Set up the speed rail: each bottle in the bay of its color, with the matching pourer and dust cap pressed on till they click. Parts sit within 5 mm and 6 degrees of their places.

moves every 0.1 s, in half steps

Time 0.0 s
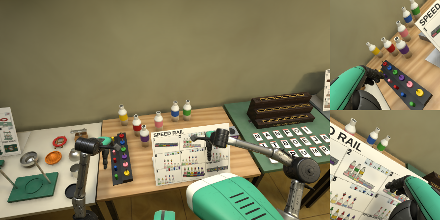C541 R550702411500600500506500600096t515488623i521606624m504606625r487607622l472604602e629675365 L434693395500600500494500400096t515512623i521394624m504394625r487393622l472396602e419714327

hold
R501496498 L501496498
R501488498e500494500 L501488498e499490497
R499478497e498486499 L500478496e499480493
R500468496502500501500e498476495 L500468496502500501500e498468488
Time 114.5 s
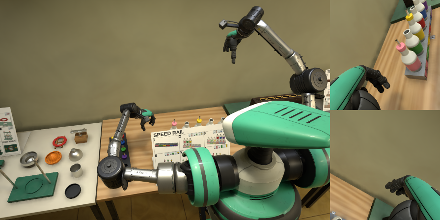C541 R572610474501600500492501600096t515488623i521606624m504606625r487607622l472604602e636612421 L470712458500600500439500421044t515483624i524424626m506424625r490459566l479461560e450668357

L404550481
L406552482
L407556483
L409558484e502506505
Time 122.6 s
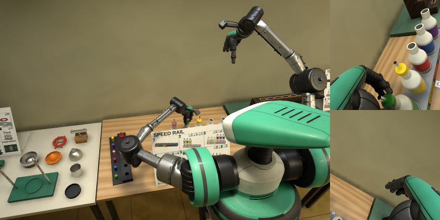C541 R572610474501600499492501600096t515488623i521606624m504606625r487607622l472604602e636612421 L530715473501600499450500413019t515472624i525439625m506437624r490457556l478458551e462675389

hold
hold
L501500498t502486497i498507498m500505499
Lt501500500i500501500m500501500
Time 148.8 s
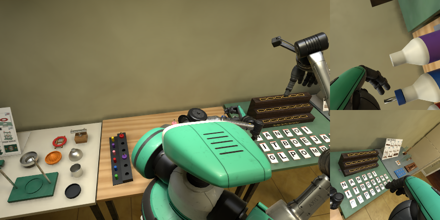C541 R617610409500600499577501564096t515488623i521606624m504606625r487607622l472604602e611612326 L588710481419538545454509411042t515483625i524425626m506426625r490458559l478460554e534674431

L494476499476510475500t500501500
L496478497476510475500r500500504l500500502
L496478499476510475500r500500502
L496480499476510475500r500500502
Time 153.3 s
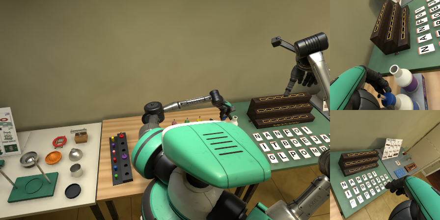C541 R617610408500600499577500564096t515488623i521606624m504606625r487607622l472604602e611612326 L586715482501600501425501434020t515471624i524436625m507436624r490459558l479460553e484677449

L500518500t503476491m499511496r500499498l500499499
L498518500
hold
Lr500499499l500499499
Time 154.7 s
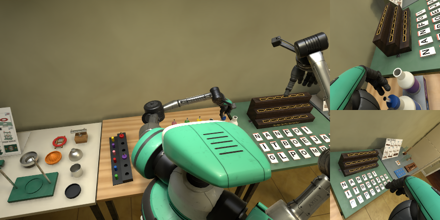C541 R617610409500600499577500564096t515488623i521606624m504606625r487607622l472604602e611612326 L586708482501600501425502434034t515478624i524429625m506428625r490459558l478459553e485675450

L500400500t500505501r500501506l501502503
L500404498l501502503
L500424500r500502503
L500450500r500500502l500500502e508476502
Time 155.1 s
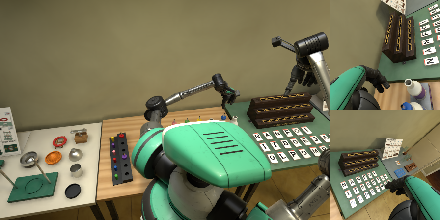C541 R617610409500600499577501564096t515488623i521606624m504606625r487607622l472604602e611612326 L586689482501600501425502434044t515483625i524424625m506424625r490460564l479462557e488669451

L500474500r500500502
Ll500500501
Ll500500501
hold
Ll500499501
hold
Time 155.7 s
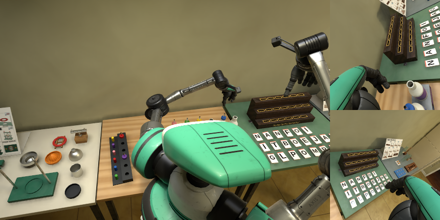C541 R617610409500600499577501564096t515488623i521606624m504606625r487607622l472604602e611612326 L586685482501600501425501434044t515483625i524424625m506424625r490460566l478462559e489667451

B500499502
B502496510
B504491522
B506485534
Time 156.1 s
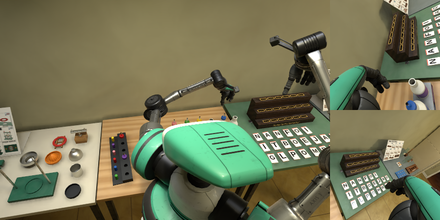C541 R616610411500600499575500566096t515488623i521606624m504606625r487607622l472604602e613612328 L583685483501600501427502432044t515483625i524424625m506424625r490460566l478461559e487667449

B508480544
B511477553
B513473562
B514470569
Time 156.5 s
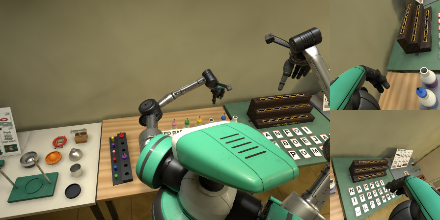C541 R614610420500600499566500575096t515488623i521606624m504606625r487607622l472604602e622612339 L572685487501600501436502423044t515483625i524424625m506424625r490460566l478461559e479667439

B515468574
B516467578
B517466580
B517466580
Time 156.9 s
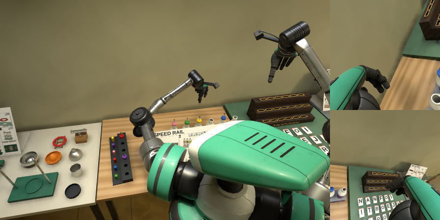C541 R607610434501600499548501588096t515488623i521606624m504606625r487607622l472604602e633612358 L551685490501600501455501411044t515483625i524424625m506424625r490460566l478461559e471667423

B516467578
B515468574
B514471569
B512474562
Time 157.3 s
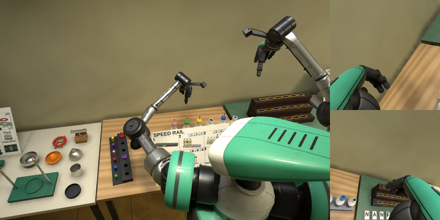C541 R595610448501600499524501597096t515488623i521606624m504606625r487607622l472604602e638612378 L527685489501600501478501402044t515483625i524424625m506424625r490460566l478461559e466667406

B510477553
B508481543
B506486533
B504491521
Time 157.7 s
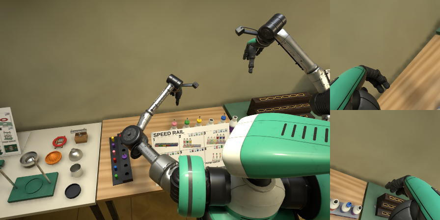C541 R588610454501600499511501599096t515488623i521606624m504606625r487607622l472604602e640612390 L515685485500600501492501400044t515483625i524424625m506424625r490460566l478461559e465667395

B502495509
hold
hold
hold
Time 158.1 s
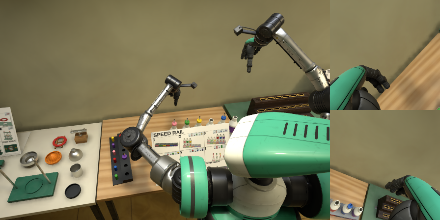C541 R586610455501600499510501600096t515488623i521606624m504606625r487607622l472604602e640612392 L513685485500600501493501400044t515483625i524424625m506424625r490460566l478461559e466667394

hold
hold
E493499
E470498
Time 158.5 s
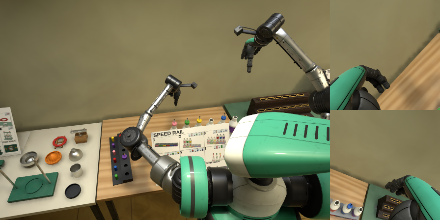C541 R587610455501600499510501600096t515488623i521606624m504606625r487607622l472604602e640612391 L513685485500600501493501400044t515483625i524424625m506424625r490460566l478461559e466667394

E438497
E408497
E395496
E403496
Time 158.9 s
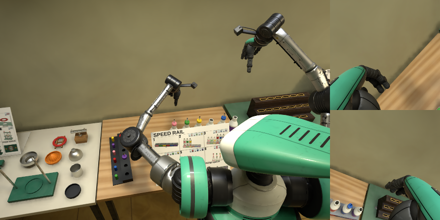C541 R586610455501600499510501600096t515488623i521606624m504606625r487607622l472604602e640612391 L513685485500600501493501400044t515483625i524424625m506424625r490460566l478461559e466667394

E431497
hold
hold
hold
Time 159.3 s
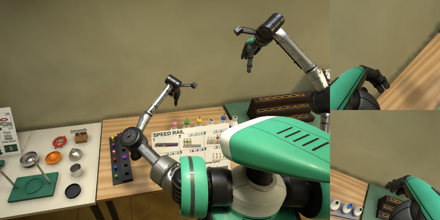C541 R586610455501600499510501600096t515488623i521606624m504606625r487607622l472604602e640612391 L513685485500600501493501400044t515483625i524424625m506424625r490460566l478461559e466667394

hold
hold
hold
L486506498
L467514496
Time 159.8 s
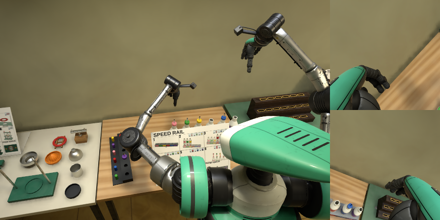C541 R587610455501600499510501600096t515488623i521606624m504606625r487607622l472604602e640612391 L512686485500600501493501400044t515483625i524424625m506424625r490460566l478461559e465667393

L443528497500498500500
L424540495500496500500
L411550494500496500500
L406554491500496500500
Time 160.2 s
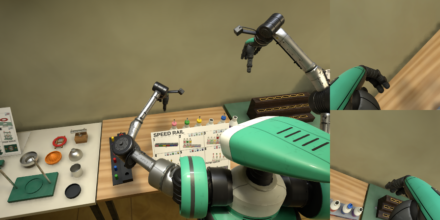C541 R586610455501600499510501600096t515488623i521606624m504606625r487607622l472604602e640612391 L495695483500600501496501400044t515483625i524424625m506424625r490460566l478461559e458670386

L406558491498496499500
L405558493500494500500
L405558493500494500500
L405558493500496500500
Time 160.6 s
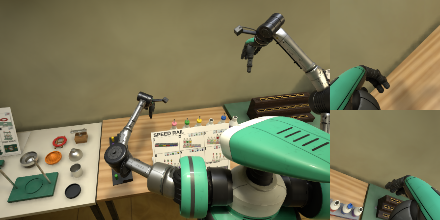C541 R586610455501600499510501600096t515488623i521606624m504606625r487607622l472604602e640612391 L474708481500600501499501400044t515483625i524424625m506424625r490460566l478461559e452672376

L405558493500496500500e481498468
L405560493500496500500
L407558494500496500500
L407560492500494500500
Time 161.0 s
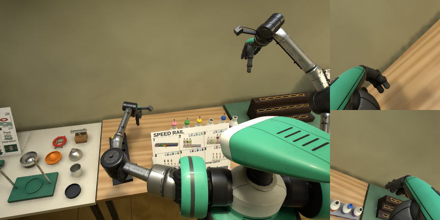C541 R586610455501600499510500600096t515488623i521606624m504606625r487607622l472604602e640612391 L454721479501600500502500400044t515483625i524424625m506424625r490460566l478461559e449673371

L405558493
L407558494499496502500
L411556494499494502500
L419550495
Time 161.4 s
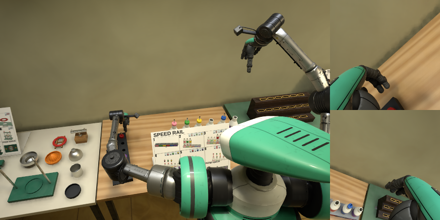C541 R586610455501600499510500600096t515488623i521606624m504606625r487607622l472604602e640612391 L435733477500600499506499400044t515483625i524424625m506424625r490460566l478461559e450676370

L438538497502496501500
L460526498
L479514497
hold
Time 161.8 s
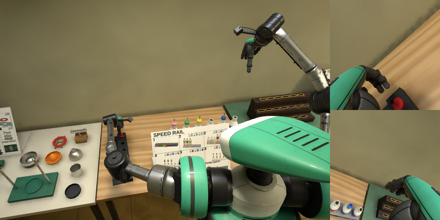C541 R586610455501600499510501600096t515488623i521606624m504606625r487607622l472604602e640612391 L427738476500600500507500400044t515483625i524424625m506424625r490460566l478461559e451678372

hold
hold
L500512500
L500528500t500496500i500502501m501503500
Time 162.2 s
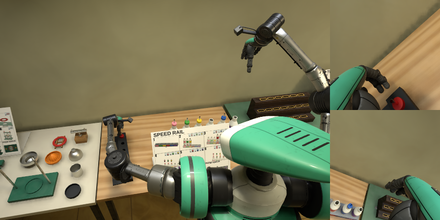C541 R586610455501600499510501600096t515488623i521606624m504606625r487607622l472604602e640612391 L427739476500600500507500400044t515483625i524424625m506424625r490460566l478461559e452678372

L502542501t500494500i500504501m501505500
L502548501t500494500m500505500
L500542500t500494500i500506500m500506500
L500526500t500495500i500507500m500506500
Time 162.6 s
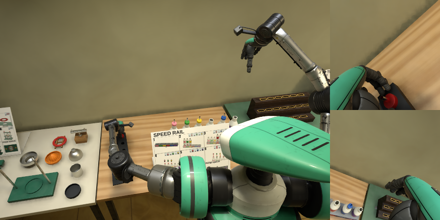C541 R586610455501600499510501600096t515488623i521606624m504606625r487607622l472604602e640612391 L427749476500600500507500400030t515476625i524430626m506431626r490460566l478461559e454682374

L501512498t500495500i500507500m500506500
L501504498t500494500i500507500m500506500
Lt500494500i500507500m500503500
Lt500498499i500503499
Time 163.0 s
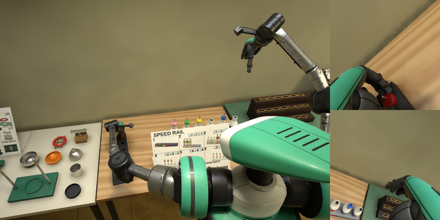C541 R586610455501600499510500600096t515488623i521606624m504606625r487607622l472604602e640612391 L427750476500600500507500400022t515473625i525436627m507435626r490460566l478461559e454683375

Lt501489497i499506498m500506498r500500499l501500499
Lt502479493i498510496m499510495r500500497l501500497
Lt503472490i497513495m499513494
Lt503473490r500500497l501500497
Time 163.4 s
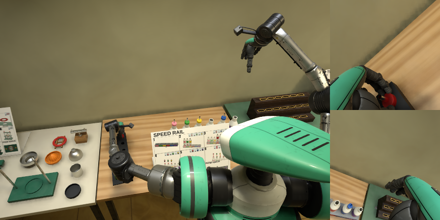C541 R586610455501600499510501600096t515488623i521606624m504606625r487607622l472604602e640612391 L427750476500600500507500400019t515471624i524437625m506436625r490460563l479461557e454683375

L500496500i498513496r500500497l501500498
L500482500m500513495l500500498
L502466501500504500500r500500497l500500498
L509450500500508500500e486474492
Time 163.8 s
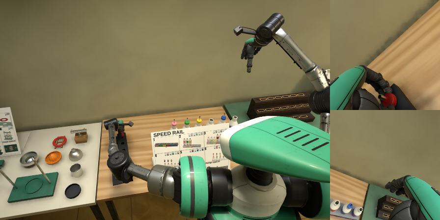C541 R586610455501600499510501600096t515488623i521606624m504606625r487607622l472604602e640612391 L428746476500600500505500400019t515471624i525437626m507436626r491460560l479461554e453682374

L521440498500512500500r500499497l500499498
L546438500500514500500
L571440503498516499500
L588444504498516499500t502474491i497514495r499499499l500499499
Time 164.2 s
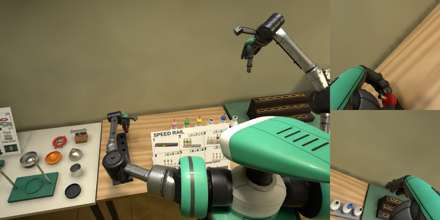C541 R586610455501600499510501600096t515488623i521606624m504606625r487607622l472604602e640612391 L439733477500600500494500400019t515471624i525437626m507436626r491459557l479460552e450676371

L595448507500514500500
L598454510500516500500
L599456513498516499500r500499499l500499499
L600458516499516497500
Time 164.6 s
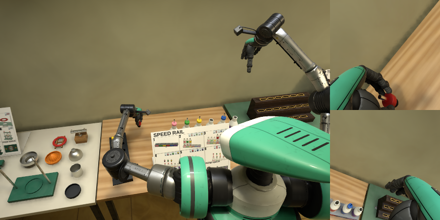C541 R586610455501600499510501600096t515488623i521606624m504606625r487607622l472604602e640612391 L460723480500600500483500401019t515471624i524437626m507436626r490458556l478458551e450675372

L601460518501516498500
L601462518500516500500e519496532
L602464516500516500500
L600464516500516500500
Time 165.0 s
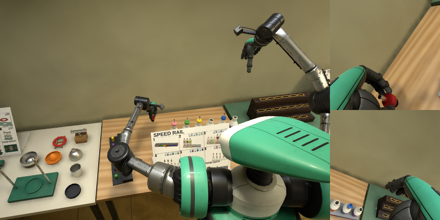C541 R586610455501600499510501600096t515488623i521606624m504606625r487607622l472604602e640612391 L481715484500600500472500404019t515471624i524437625m507436626r490458556l478458551e454674379

L602466516498516499500
L603468515498514499500
L604470513500514500500
L604472511502516501500
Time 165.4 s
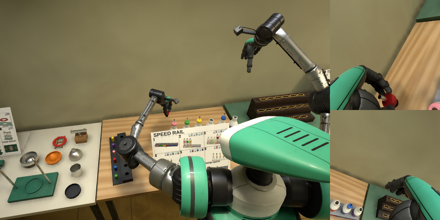C541 R586610455501600499510501600096t515488623i521606624m504606625r487607622l472604602e640612391 L503709488500600500462499408019t515471624i524437625m507436626r490458556l478458551e461675388

L605472509501516498500e542492543
L605474505500516500500e543488541
L604476502500516500500
L606480496500516500500
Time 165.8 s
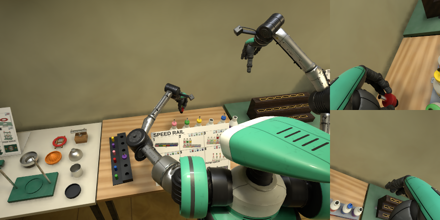C541 R586610455501600499510501600096t515488623i521606624m504606625r487607622l472604602e640612391 L525703490500600499451499413019t515471624i524437625m507436626r490458556l478458551e471673397

L606480492501514498500
L608484484501514498500
L605488479500516500500
L602494471500516500500e541496520
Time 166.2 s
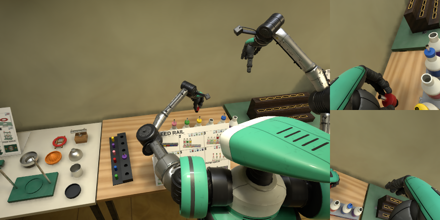C541 R586610455501600499510501600096t515488623i521606624m504606625r487607622l472604602e640612391 L548700487500600499441499419019t515471624i524437625m507436626r490458556l478458551e481673404

L600502465500516500500e540496518
L592514464500516500500
L579524465500514500500
L551532474501512498500
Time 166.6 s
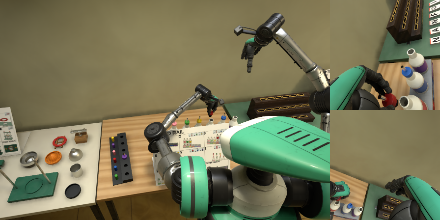C541 R587610455501600499510501600096t515488623i521606624m504606625r487607622l472604602e640612391 L567704480500600500433499426019t515471624i524437625m507436626r490458556l478458551e489674407

L523532486501508498500
L507520494500504500500
L501506498500502500500
L500500500
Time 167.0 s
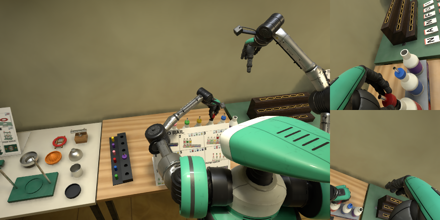C541 R586610455501600499510501600096t515488623i521606624m504606625r487607622l472604602e640612391 L568708479500600500431500428019t515471624i524437625m507436626r490458556l478458551e490676407

hold
hold
L497500497502500501500
L493500495
L495504498
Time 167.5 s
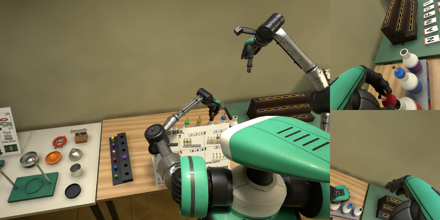C541 R587610455501600499510501600096t515488623i521606624m504606625r487607622l472604602e640612391 L568708479500600501431500428019t515471624i524437625m507436626r490458556l478458551e489676407

L498508499
L500512500
L500512500
L500510500
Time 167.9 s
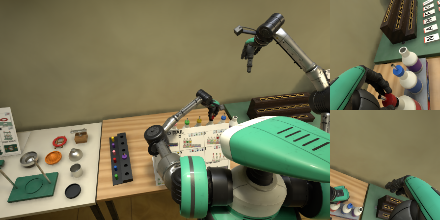C541 R586610455501600499510501600096t515488623i521606624m504606625r487607622l472604602e640612391 L568710479500600501431500428019t515471624i524437625m507436626r490458556l478458551e489677406

L501510498
L501510498
L500512500
L500512500
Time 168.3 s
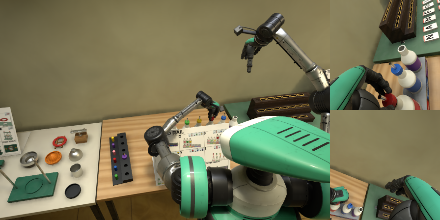C541 R586610455501600499510501600096t515488623i521606624m504606625r487607622l472604602e640612391 L568712479500600501431500428019t515471624i524437625m507436626r490458556l478458551e489678406

L500510500
L500510500
L500510500
L499514497
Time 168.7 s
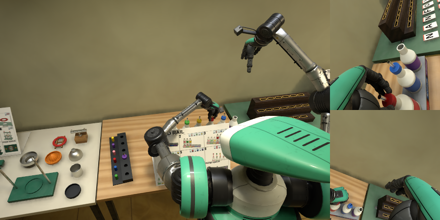C541 R586610455501600499510501600096t515488623i521606624m504606625r487607622l472604602e640612391 L568714479500600501431501428019t515471624i524437625m507436625r490458556l478458551e489679406

L498518499500500500500
L498522499
hold
L499500502500500500500
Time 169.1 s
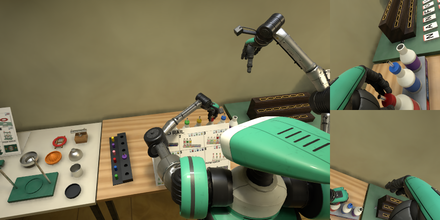C541 R586610455501600500510500600096t515488623i521606624m504606625r487607622l472604602e640612391 L568715479500600502431502428019t515471624i524437625m507436625r490458556l478458551e488680406

hold
hold
L500502500499500502500
hold
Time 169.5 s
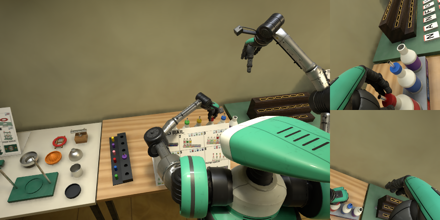C541 R587610455501600499510501600096t515488623i521606624m504606625r487607622l472604602e640612392 L568714479500600502431501428019t515471624i524437625m507436625r490458556l478458551e488680406

hold
L498500499t503479493i498510497m499511495r500499500
Lt501492498i499504499m500504498
L498498499t500501500i500499500m500499500r500501500
